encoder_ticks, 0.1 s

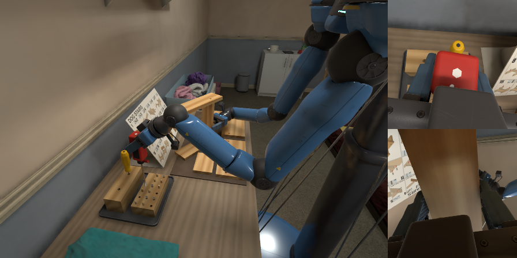R joints 33 10 64 87 -96 73, 508 -229 115, 44 90 -2, -90 44 0, 72. L joints 2 14 111 0 -75 0, 656 232 260, 76 2 -65, 3 -100 0, 46. Torso joints 712. Base. Camera 254 707 681, 29 -80 -52, -94 -34 0
2423,2159,2774,3040,955,2882,72,2066,2209,3308,2048,1191,2046,46,712,0,0,2048

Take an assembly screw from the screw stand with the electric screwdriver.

2423,2161,2767,3044,953,2878,62,2066,2224,3327,2048,1158,2046,36,712,0,0,2048
